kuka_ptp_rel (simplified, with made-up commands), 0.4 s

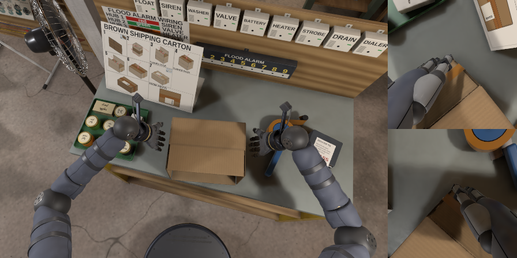R joints 40 48 -39 99 76 -78 122, 547 -176 160, 11 90 -42, 18 -43 -88, 29, tips 55 104 75, 26 144 97, 5 153 103, -17 145 98, -40 123 85. L joints 45 31 -46 99 65 -80 134, 552 47 160, 8 -90 -42, -20 -43 88, 29, tips 56 -104 74, 27 -142 98, 4 -152 103, -18 -145 98, -40 -124 84. Torso joints 798. Base. Camera 242 -37 992, 37 3 -93, 5 -100 -1

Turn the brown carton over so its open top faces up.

R: PTP_REL {A1 -21.42, A2 8.41, A3 4.54, A4 16.56, A5 -24.80, A6 31.99, A7 1.53}
R: GRIP(30.0)
R: SET_little({little_x 0.0, little_y -0.2, little_z 1.3})
L: PTP_REL {A1 -16.53, A2 6.56, A3 -0.87, A4 16.75, A5 -31.29, A6 23.28, A7 2.01}
L: GRIP(29.8)
